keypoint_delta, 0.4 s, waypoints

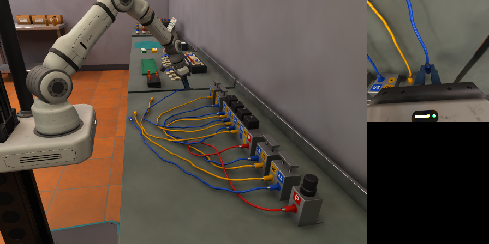R 22 450 1343, 31 94 12, -37 1 93, 13. Base. Camera 1377, 0 44 90, 100 -1 0

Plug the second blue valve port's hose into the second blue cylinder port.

R549518501497499495514499473
